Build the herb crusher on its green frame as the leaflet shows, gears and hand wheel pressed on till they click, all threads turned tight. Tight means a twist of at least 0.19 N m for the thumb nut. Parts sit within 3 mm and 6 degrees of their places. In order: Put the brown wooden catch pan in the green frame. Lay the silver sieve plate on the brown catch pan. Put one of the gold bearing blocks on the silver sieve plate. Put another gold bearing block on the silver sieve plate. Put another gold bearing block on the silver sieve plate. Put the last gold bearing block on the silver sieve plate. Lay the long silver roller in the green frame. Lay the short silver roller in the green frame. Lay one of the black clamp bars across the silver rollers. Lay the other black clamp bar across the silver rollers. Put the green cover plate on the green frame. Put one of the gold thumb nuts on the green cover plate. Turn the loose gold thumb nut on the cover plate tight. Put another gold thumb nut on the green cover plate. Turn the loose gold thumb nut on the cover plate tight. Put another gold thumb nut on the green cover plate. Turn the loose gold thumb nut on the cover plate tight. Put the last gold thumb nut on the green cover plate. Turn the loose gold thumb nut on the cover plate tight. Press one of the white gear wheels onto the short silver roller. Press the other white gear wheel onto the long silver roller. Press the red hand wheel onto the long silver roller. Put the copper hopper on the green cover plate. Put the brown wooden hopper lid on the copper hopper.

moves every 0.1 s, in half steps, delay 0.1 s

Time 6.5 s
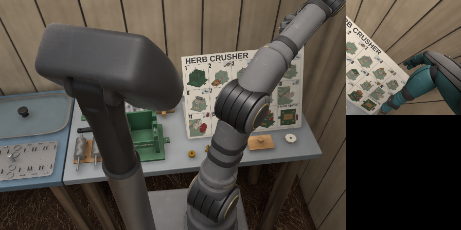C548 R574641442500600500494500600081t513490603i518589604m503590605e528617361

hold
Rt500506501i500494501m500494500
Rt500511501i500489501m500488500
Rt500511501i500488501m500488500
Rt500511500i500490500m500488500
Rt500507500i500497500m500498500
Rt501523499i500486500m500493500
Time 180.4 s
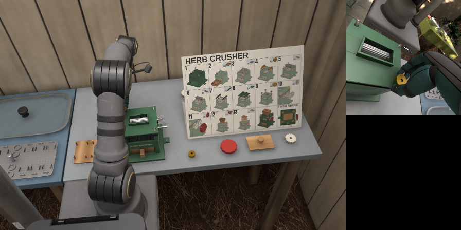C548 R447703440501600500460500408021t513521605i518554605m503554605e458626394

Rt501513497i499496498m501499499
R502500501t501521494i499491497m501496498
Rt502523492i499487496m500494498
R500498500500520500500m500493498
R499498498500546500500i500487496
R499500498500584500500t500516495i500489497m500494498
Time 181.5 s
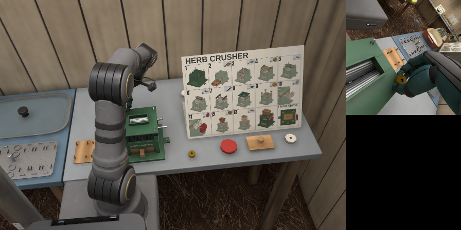C548 R447704440501600500400501493016t513525604i518554605m503555605e459619380

R499498504501646502500t502521492i499488496
R499498504502646501500
R501498504502646499500
R501500504500646500500
R503498503500638500500
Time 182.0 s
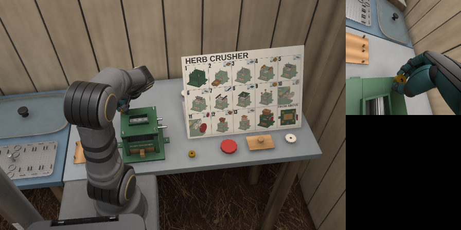C548 R446704440501600499435501576016t514526604i518554605m504555605e452614358

R504498505502626501500e441506428
R504496505504616499500
R504496505504612499500t501519493m500492497
R504496505502610499500
R504496505502616499500
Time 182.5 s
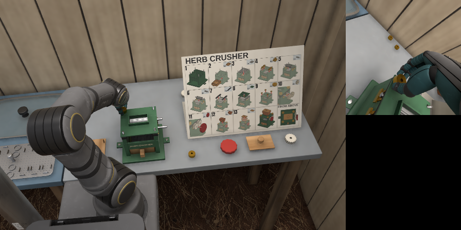C548 R446703440500600500514500599016t513526604i518554605m504555605e434618347

R506498505500628500500
R507500504499640498500
R509502502498646499500
R509502502498644499500
R508502500498634501500e426616595
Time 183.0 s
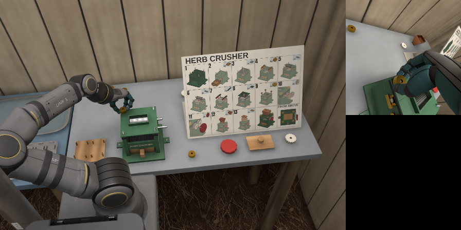C548 R446703441500600501588500547016t510525604i518551605m504555605e397644354

R508500498500620500500t505521492i499491497
R507500496498604501500e485554588
R505500494498590501500t510522493i499494498e501528579
R505500494498576501500t513522493e514502567
R505500494498558501500e517490549
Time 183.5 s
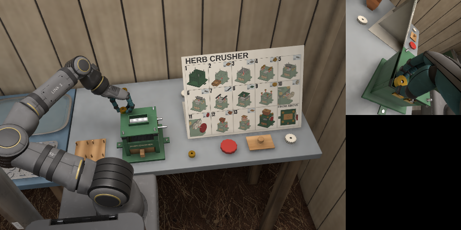C548 R447704442501600501597500476015t505525604i519550604m504555605e393655371

R502498493498536501500t515523492
R502498493
Rt516523492
hold
Rt517523492i498494498
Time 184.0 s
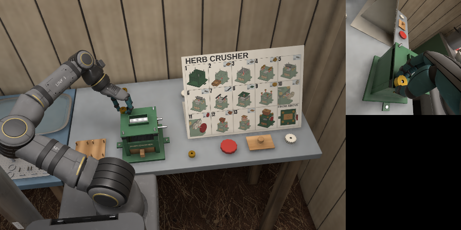C548 R447704442501600501593500462015t506524604i519550604m504555605e395654375

Rt514519494i499495498m500493498
R502500493t503507498i499498499m500497499
R500498492498500501500t490494501i501502500m500501500
R498482492498482501500t488489502i501504501m500503500
R496464493498458501500t489490501i501504501m500504500
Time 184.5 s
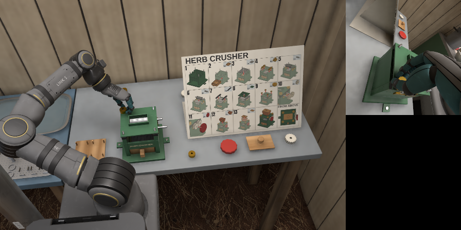C548 R448704442501600501593499463013t519527604i519550604m504555604e395654375

R496458493498422501500t489493500i500504500m500504500
R499466496498392501500t491494499i500506500m500505500
R500480500498372501500t498492500i499511501m500509501
R500486500498362501500t502493500i499510501m500506500
R500488500498360499500t504496501i499508501m500503501
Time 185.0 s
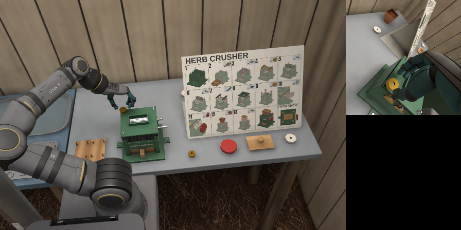C548 R447697441500600500594500533035t508515604i519560605m504564605e399641356

R500488500499360498500t504499500
R501488502500362500500i499502500
R501490504500362500500i499501500
R499498511500366500500t501500500
R494510523499370498500
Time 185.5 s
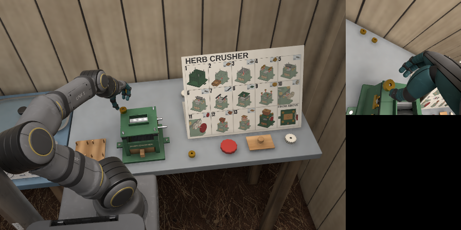C548 R446694441499600500524500597038t512514604i518564605m504564606e432619343

R483524553499374498500
R468538589499376498500
R455550622501390498500
R447558641502406499500
R441562650502424501500e542558694
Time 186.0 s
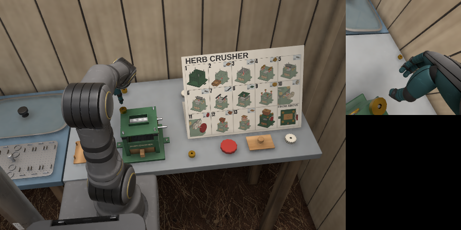C548 R440702458501600499445502584038t513514604i518565605m504564606e454616371

R437562653503432503500e535582684
R436562653503438503500
R436560653503438503500
R442556639502444501500
R451548621502452501500
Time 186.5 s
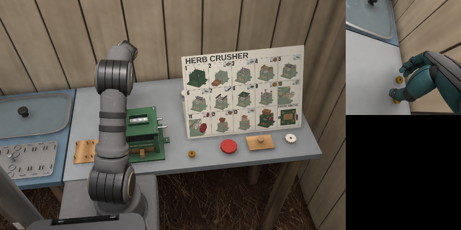C548 R427716489501600499414502550038t513514604i518565605m504564606e457638407

R467534585502466501500
R483516547
hold
hold
hold
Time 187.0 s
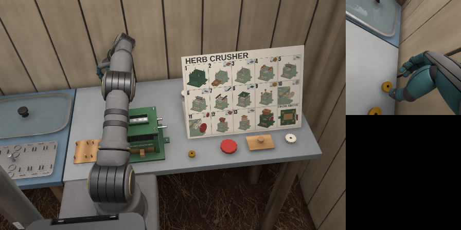C548 R423720499501600500407501537038t513514604i518565605m504564606e454655417

hold
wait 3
R502496499
hold
hold
hold
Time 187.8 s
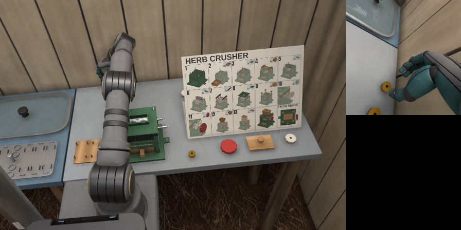C548 R423720500501600500407501537038t513514604i518565605m504564606e455654417

R500526506501500502500
R499550511
R499570511
R500568506
R501556502
R501540502
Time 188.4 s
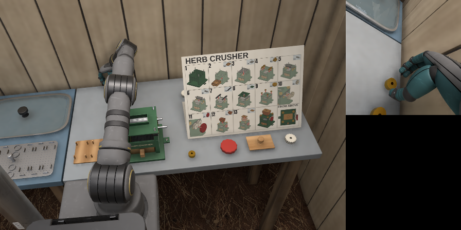C548 R422730501500600500407500537038t513514604i518565605m504564606e455662420

R500524500
hold
hold
hold
hold
